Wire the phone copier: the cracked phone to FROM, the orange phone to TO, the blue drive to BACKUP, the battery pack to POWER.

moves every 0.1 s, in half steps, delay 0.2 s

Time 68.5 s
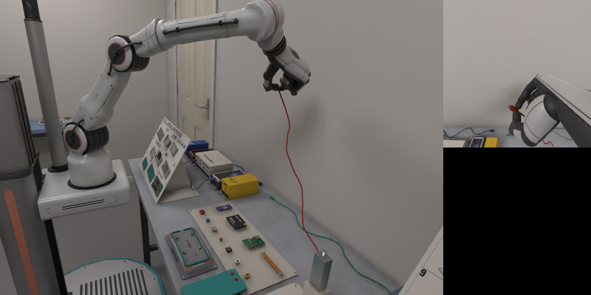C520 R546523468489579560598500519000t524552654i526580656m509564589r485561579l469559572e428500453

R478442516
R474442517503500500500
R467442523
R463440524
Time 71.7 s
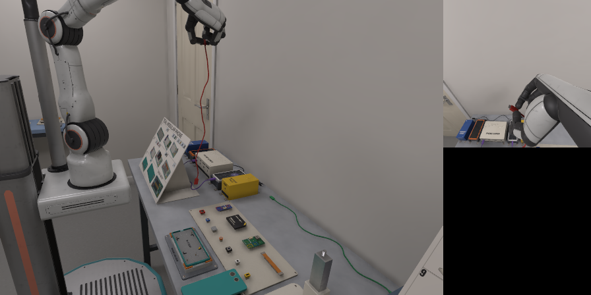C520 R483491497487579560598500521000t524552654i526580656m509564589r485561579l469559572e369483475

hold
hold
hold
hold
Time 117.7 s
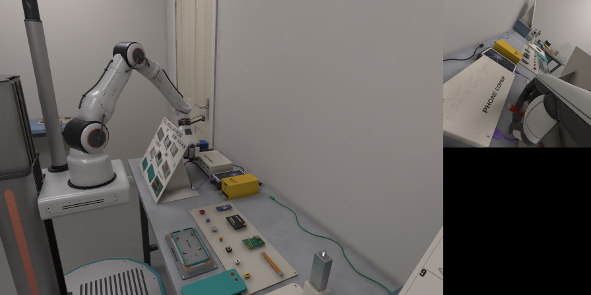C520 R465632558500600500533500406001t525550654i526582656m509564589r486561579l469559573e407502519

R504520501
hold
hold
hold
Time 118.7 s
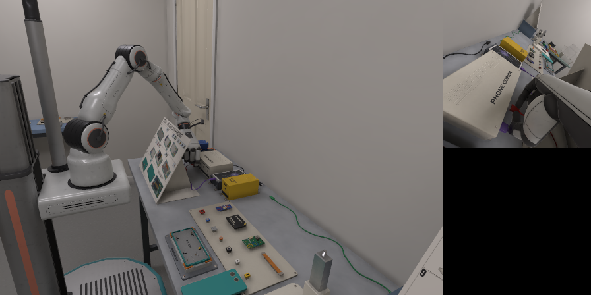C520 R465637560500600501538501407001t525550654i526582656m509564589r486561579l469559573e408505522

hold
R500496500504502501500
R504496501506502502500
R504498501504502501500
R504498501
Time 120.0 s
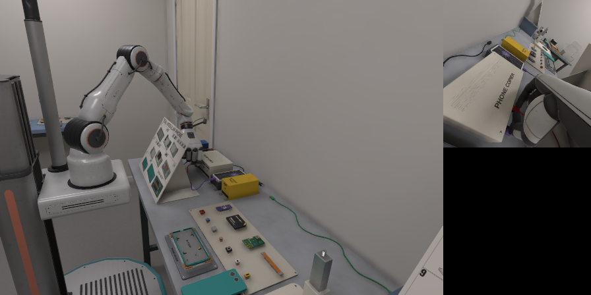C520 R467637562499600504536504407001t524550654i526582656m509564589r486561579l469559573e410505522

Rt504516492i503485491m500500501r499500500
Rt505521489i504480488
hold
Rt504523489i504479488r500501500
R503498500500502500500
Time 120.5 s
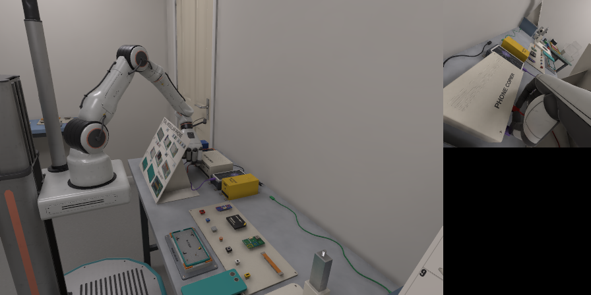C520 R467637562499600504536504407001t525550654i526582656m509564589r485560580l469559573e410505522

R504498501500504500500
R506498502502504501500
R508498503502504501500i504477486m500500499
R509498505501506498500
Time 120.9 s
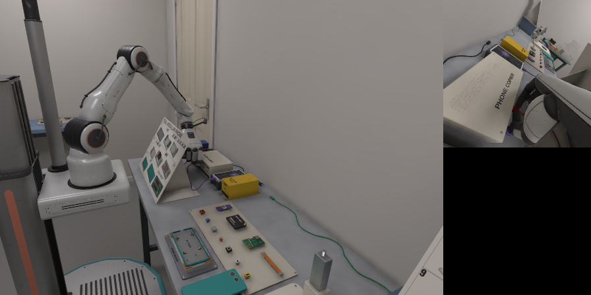C520 R467637562499600504535504406000t524551654i526583657m509564589r486561580l469559573e410505522

R509498505501506498500
R509498507502504501500
R512498507502504501500
R514496508
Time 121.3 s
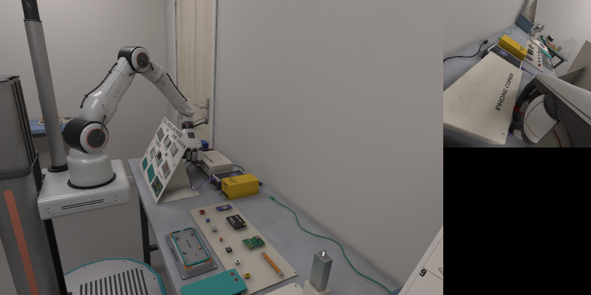C520 R468637562499600504530504405000t523552654i526583657m509564589r486561580l469559573e411506523

R512496507
R512498504502500501500
R513500503
R515498504t508521489
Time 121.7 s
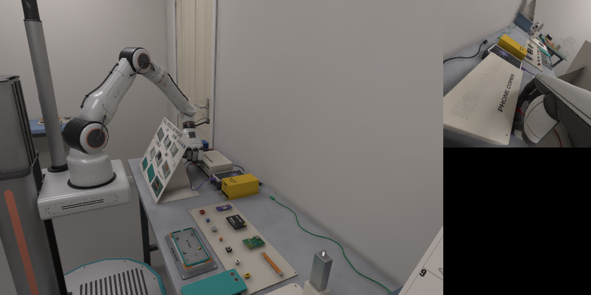C520 R469637563499600504528505404000t522552654i526583657m509564589r486561580l469559573e412507523

R516498505
hold
hold
hold
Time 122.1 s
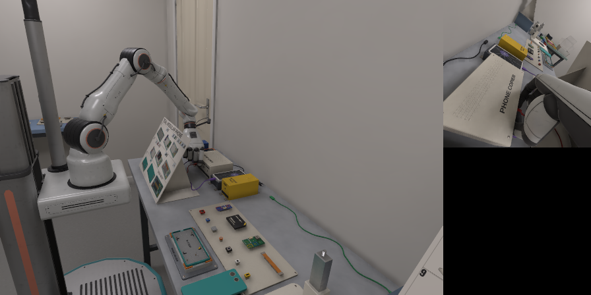C520 R470637563499600505528505404000t522552654i526583657m509564589r486561580l469559573e412507523

hold
R506498499t504511495i502488494
R500496497t500501500i500499500
R483482489498494499500t500499500i500501500
R464466482495486496500t500498500i500502500
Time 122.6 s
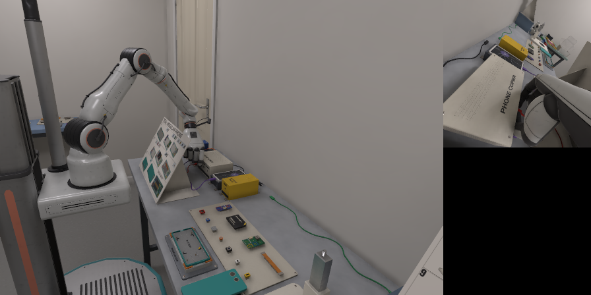C520 R470637563499600505529505404000t523551655i527582657m509564589r486561580l469559573e412507523

R454466477495486496500t500497500i500503500
R457476477495488496500t501493500i499506500m500498507r500498505l500500503
R474490485i498505500m500497510l501497507
R491496493497498500500m500498511r500496506l500498504
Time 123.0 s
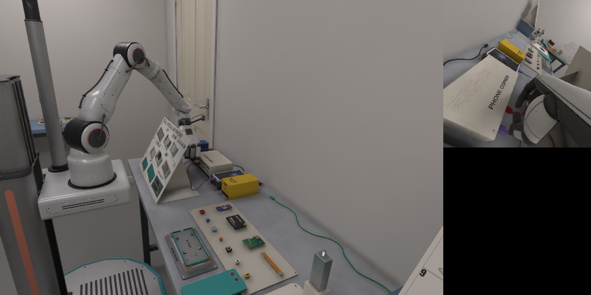C520 R464632560501600503536502407003t523549655i527584657m509564589r486561580l469559573e406501519

R500500497m499500509r500498507l501498507
Rm499501506r500499507l501499506
Rr500501505l501498504
Rm500501502r500500503l500500502
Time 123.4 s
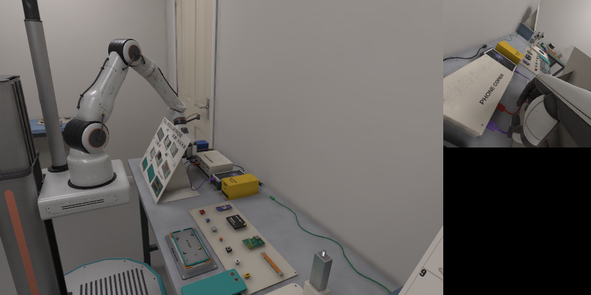C520 R461631558502600501539500408010t524544655i525589657m509561601r486557588l469557579e404500518

R504504501502498501500l500500501
R513518505505496504500
R518526506503494505500
R515522504502496504500m500500501
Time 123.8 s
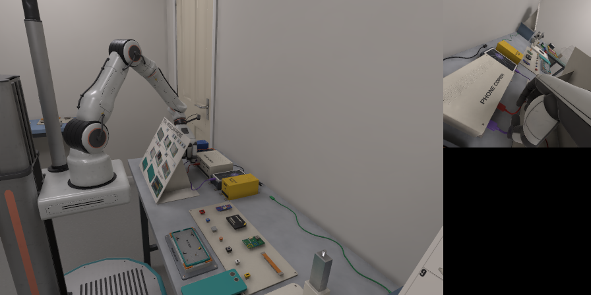C520 R461631559501600501540501408011t524543655i525590657m509562605r486557593l469556584e404500518

R508518503
R503518500503500500500
R501512498
hold
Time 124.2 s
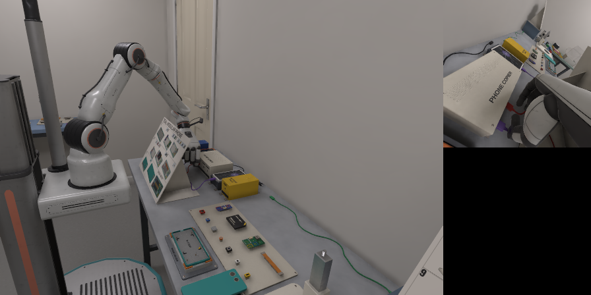C520 R464637560498600503542503409011t524543655i525590657m509562605r486557593l469556584e407503520

R500500497
hold
hold
R500498497t501501500
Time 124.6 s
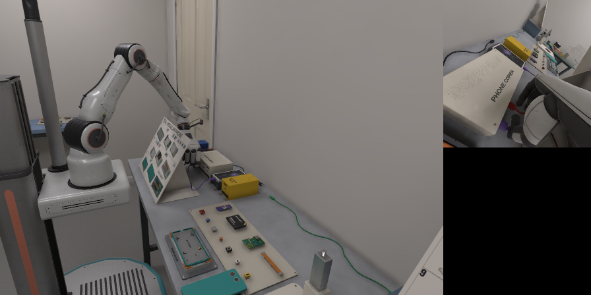C520 R464638561498600504542504409011t524543655i525590657m509561605r486557593l469556584e408503521

Rt501503500i501496500
Rt501505500i501494500
hold
Rt500504500i500494500
Ri500494500
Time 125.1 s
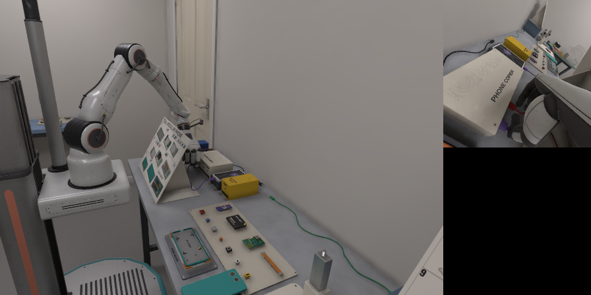C520 R464638560498600504542504409008t524545655i526587657m509562605r486557593l469556584e408503521

Rt500503499i501494499
Rt500504499i501494499
Rt500504499i501494499
Rt500504500i500495500
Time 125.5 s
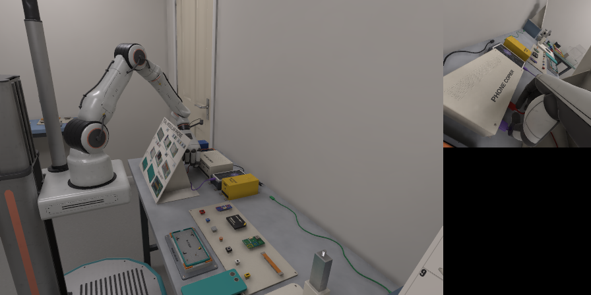C520 R464638561498600504542504409001t524548655i526580657m509562605r486557593l469556584e408503521

Rt500504500i500495499
Rt500505500i501494499
Rt500501500i500498499
Rt501508496i502491495m500500498r500500498l501500499
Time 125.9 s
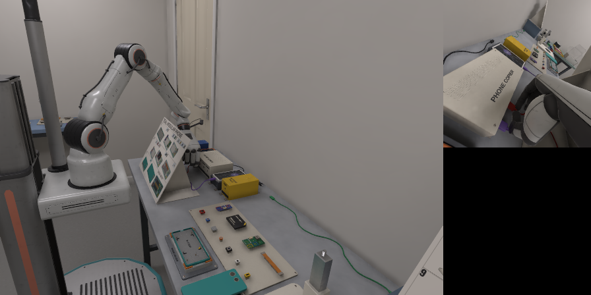C520 R464638560498600504542504409000t524552655i526576658m509562605r486557593l469556584e408503521

Rt502515492i503485490m500499495r500500496l501501496
Rt503519489i504480487r500500496
R503496500500500500500t503518490m500500495r500500496l501501496
R504496501500502500500i504482489m500500495r500500496l501501497
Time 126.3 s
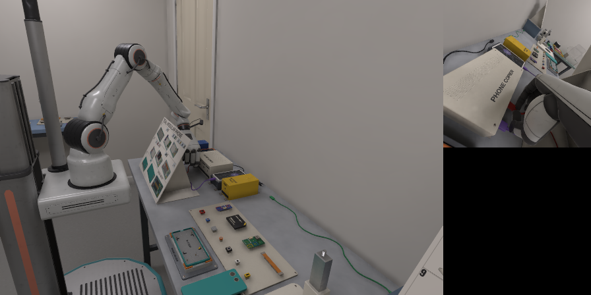C520 R464639560498600504542504409000t524554654i527574657m509561602r486557590l470556582e408503521

R507498501500504500500r500501496l501501497
R507498501500506500500m500500496r500501496l500501497
R508496503m500500496r500501496l500501497
R509496505501504498500
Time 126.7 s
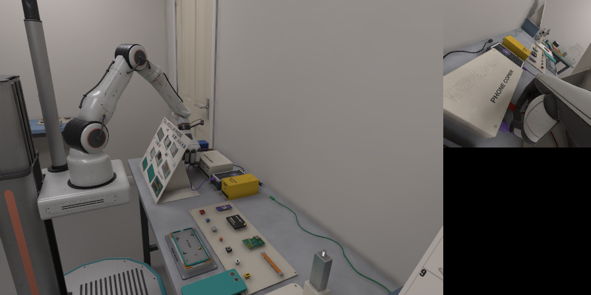C520 R465639560498600503539504408000t524554654i527573657m509561596r486558586l470558577e408504521

R511496506501504498500m500501496r499501497l500501497
R511496506500502500500
R511496506m500501497r499502498l500501498
R513496505502500501500m500502498r500502498
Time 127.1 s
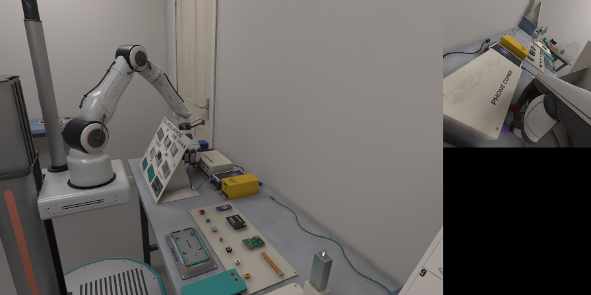C520 R465639561499600503536504407000t524555654i527574657m509562591r486558582l469559574e409505522

R516496505
hold
hold
hold
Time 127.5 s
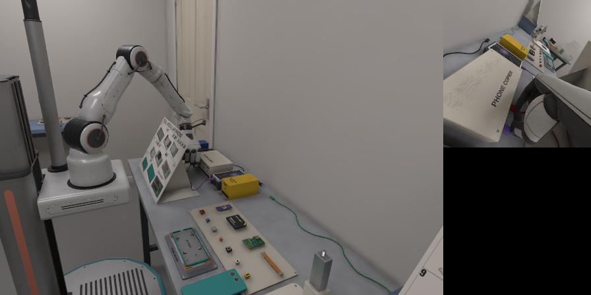C520 R466639560498600504535504406000t523555654i527574657m509564589r486560580l469560572e410505522

R508496506t504517492i504482489r499501500
R505496504t503509495i502491493m500500503r500499502l501499502
Rt502497500i500506498m500498510r500498505l501497507
Rt502489502i499515499m500496511r500497511
R505498504t502488503i498515500m499499511
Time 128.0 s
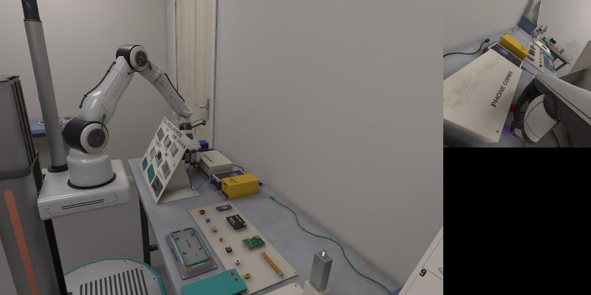C520 R466638560499600504535504407000t523555654i526574657m509564589r486560580l469559573e409505521

R500494500t501489502i498512501m499500507r500499506l500500502
R489482494498498499500t502491501i499503500m500500503r500500503l500500502
R479466488495496496500i500499500m500501502r500500503l500500502
R474462487495496496500t500500499l500500502
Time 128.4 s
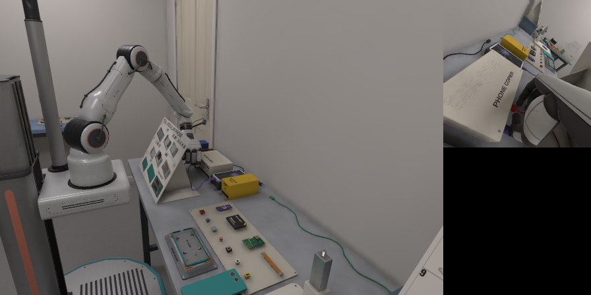C520 R466638561498600504536504407010t524545655i525591657m509561603r486557591l469557580e409505521

R475470486497496498500t499503499l501500502
R485484490t499504499m500500501l501500502
Rl501499502
hold
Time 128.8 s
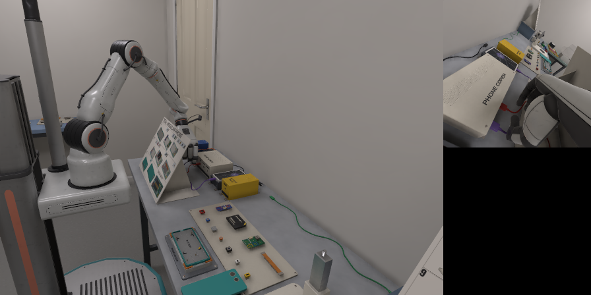C520 R461631559501600501539501408014t525541655i525590657m509562605r486557594l469557582e405500518

hold
R512488491504496498500t500499500i500501500
R524476488511492496500
R535466484517490495500
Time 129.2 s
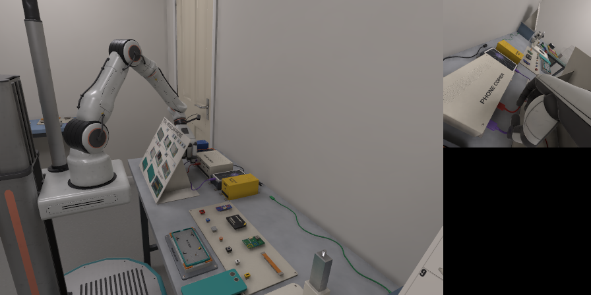C520 R461631558501600501539501408011t524543654i525590657m509562605r486557594l470556584e404500518

R543460480519488492500
R547460479519488492500
R548462477517488491500
R551466471516490490500
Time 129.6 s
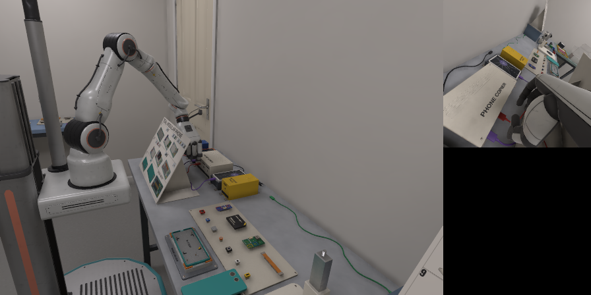C520 R467626557503599510545508411013t524542654i525591657m509562606r486557594l470556584e402494508

R550474465515492494500
R554484461518494506500
R557490456522494517500
R557496453525490520500
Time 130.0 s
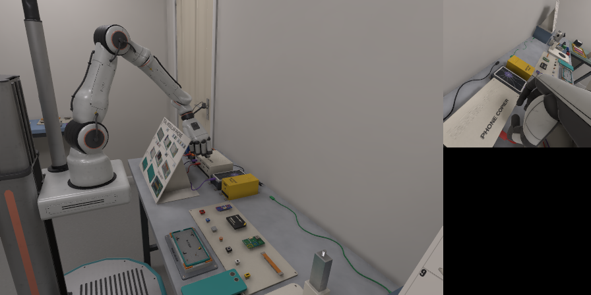C520 R480618551508596525554517418013t524542654i525591657m509562606r486557594l470556584e400489497

R555498452526488518500
R554498451526488513500
R553498452525488504500
R551500451524488498500
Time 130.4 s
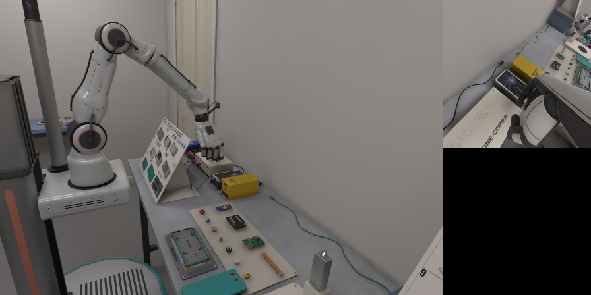C520 R490617544493591541555537425013t524542654i525591657m509562606r486557594l470556584e404488489

R550500453522488494500
R550500453519488489500
R547500456517488485500
R546500457514488483500
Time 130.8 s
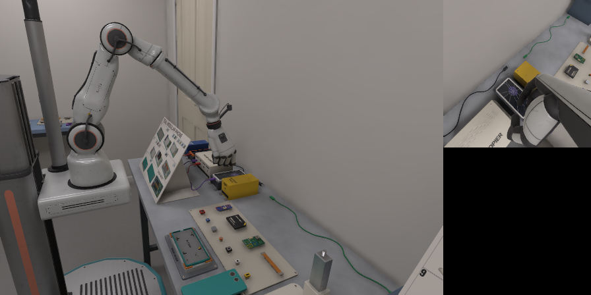C520 R503616534485580558561553442013t524542654i525591657m509562606r486557594l470556584e409489484

R547500456510488480500
R546498457507490478500
R545498459506492477500
R544498460501492476500
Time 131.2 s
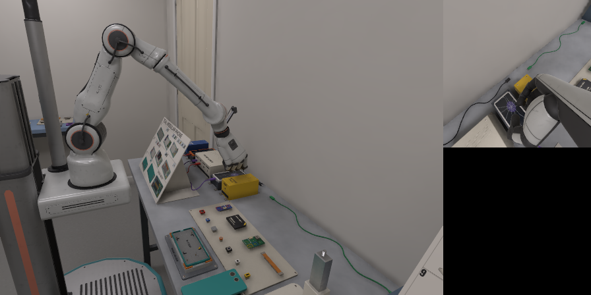C520 R515616525488575565573551454013t524542654i525591657m509562606r486557594l470556584e414491479

R545500462498494476500
R545498462496494476500
R544498463493494477500
R546496465492496478500
